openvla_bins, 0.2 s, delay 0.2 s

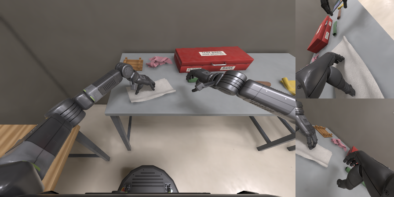R 239 -80 606, -9 35 93, -23 -92 32, 60, tips 15 9 124, 21 84 125, 4 84 125, -13 85 122, -28 87 110. L -17 -50 722, -2 55 83, -94 28 -20, 96, tips 14 12 123, 21 -106 124, 4 -107 125, -13 -107 121, -27 -101 104. Base. Head 0 49. Camera 1397, 0 -64 -77

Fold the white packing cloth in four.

128 128 128 128 128 128 159 128 128 128 128 128 128 128 128 128 128 128 128 128 128 128 119 134 123 126 112 106 255 128 128 128 128 128 128 128 128 128 128 128 128 128 128 128 128 128 128 128 128
